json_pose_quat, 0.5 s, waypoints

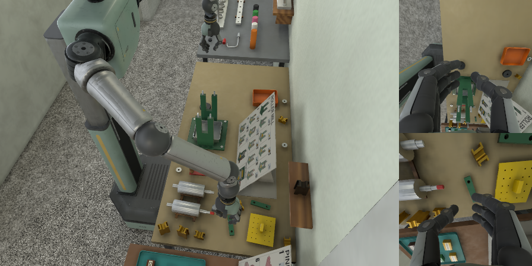R 553 -440 110, 0 -1 -100, 100 -9 0, 25, tips 0 -23 145, 23 20 146, 0 20 146, -23 20 146. L 391 367 323, 0 -1 -100, 100 0 0, 20, tips 0 20 145, 23 -18 147, 0 -18 147, -23 -18 147. Base. Camera 574 -939 1277, -13 61 -78, 99 15 -5
{"right": {"position": [0.553, -0.440, 0.110], "rotation": [0.003, 0.738, 0.675, -0.005], "gripper": 0.025, "thumb": [0.000, -0.023, 0.145], "index": [0.023, 0.020, 0.146], "middle": [0.000, 0.020, 0.146], "ring": [-0.023, 0.020, 0.146]}, "left": {"position": [0.391, 0.367, 0.323], "rotation": [0.004, 0.706, 0.708, -0.002], "gripper": 0.020, "thumb": [0.000, 0.020, 0.145], "index": [0.023, -0.018, 0.147], "middle": [0.000, -0.018, 0.147], "ring": [-0.023, -0.018, 0.147]}, "base": [0.000, 0.000, 0.000]}

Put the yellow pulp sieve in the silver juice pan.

{"right": {"gripper": 0.026, "index": [0.023, 0.021, 0.146], "middle": [0.000, 0.021, 0.146], "ring": [-0.023, 0.021, 0.146]}, "left": {"ring": [-0.023, -0.017, 0.147]}, "base": [0.106, 0.001, 0.000]}
